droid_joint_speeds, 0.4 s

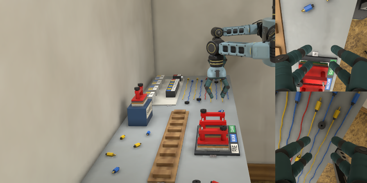R joints 116 100 -118 116 -95 89 -6, 358 -448 122, 0 0 -100, -92 -39 0, 38, tips 19 -27 131, 19 27 131, -19 27 131, -19 -27 131. L joints 45 85 -47 126 -94 90 -135, 370 336 133, 0 0 -100, -100 -9 0, 35, tips 18 26 131, 19 -25 131, -19 -25 131, -19 24 131. Torso joints 741. Base. Camera 383 2104 596, 19 -95 -24, -98 -18 -6

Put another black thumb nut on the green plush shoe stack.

[-0.15, -0.04, -0.14, -0.07, -0.09, -0.28, -0.02, 0.79, 0.000, 0.010, -0.001, 0.000, -0.015, -0.002, 0.000, -0.014, -0.002, 0.000, 0.014, -0.002, 0.00, -0.01, 0.00, 0.00, 0.00, 0.01, 0.00, 0.69, 0.000, 0.000, 0.000, 0.000, 0.000, 0.000, 0.000, 0.000, 0.000, 0.000, 0.000, 0.000, 0.000, 0.000, 0.000, 0.000]
